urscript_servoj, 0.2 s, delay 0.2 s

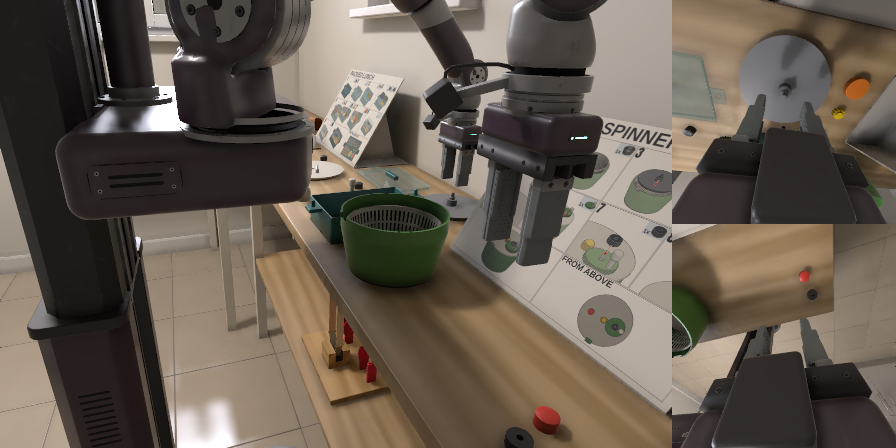R joints 30 4 33 122 0 21 -28, 293 -321 191, 1 0 -100, -4 -100 0, 45. L joints 1 61 12 65 0 42 -1, 571 201 80, 0 0 -100, 1 -100 0, 50. Torso joints 828. Base. Camera 9 -627 364, 29 87 -39, 95 -31 2
servoj([0.5197, 0.0725, 0.5722, 2.1289, 0.0031, 0.3599, -0.4804]) # right
rq_move(133) # right
servoj([0.0247, 1.0617, 0.2153, 1.1275, 0.0010, 0.7305, -0.0120]) # left
rq_move(119) # left
set_torso([0.828])
set_base([0.000, 0.000, 0.0000])

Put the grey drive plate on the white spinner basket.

servoj([0.0231, 1.0972, 0.2175, 1.1041, 0.0009, 0.7168, -0.0103]) # left
set_base([0.000, 0.000, 0.0003])
